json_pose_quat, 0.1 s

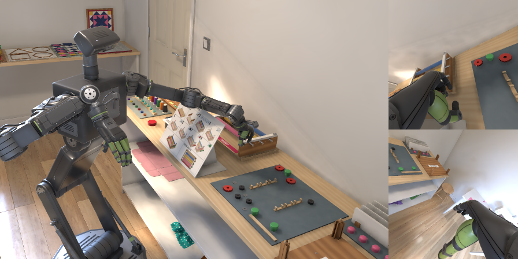R 401 -269 1172, 0 0 -100, 100 -8 0, 96, tips 15 -12 123, 21 106 124, 4 106 125, -13 107 122, -28 104 102. L 583 450 963, -1 0 -100, -14 -99 0, 18, tips 17 -24 107, 17 -70 108, 6 -43 74, -10 -40 66, -21 -39 59. Base. Camera 1207 -1142 1857, -45 78 -44, 85 52 6
{"right": {"position": [0.401, -0.269, 1.172], "rotation": [0.002, 0.735, 0.678, -0.001], "gripper": 0.096, "thumb": [0.015, -0.012, 0.123], "index": [0.021, 0.106, 0.124], "middle": [0.004, 0.106, 0.125], "ring": [-0.013, 0.107, 0.122], "little": [-0.028, 0.104, 0.102]}, "left": {"position": [0.583, 0.450, 0.963], "rotation": [0.001, 0.998, -0.069, -0.005], "gripper": 0.018, "thumb": [0.017, -0.024, 0.107], "index": [0.017, -0.070, 0.108], "middle": [0.006, -0.043, 0.074], "ring": [-0.010, -0.040, 0.066], "little": [-0.021, -0.039, 0.059]}, "base": [0.000, 0.000, 0.000]}

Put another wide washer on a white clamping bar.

{"right": {"position": [0.401, -0.270, 1.172], "rotation": [0.002, 0.735, 0.678, 0.000]}, "left": {"position": [0.599, 0.408, 0.928], "rotation": [0.000, 0.995, -0.096, -0.001], "middle": [0.006, -0.044, 0.074], "ring": [-0.010, -0.041, 0.065], "little": [-0.021, -0.040, 0.059]}}
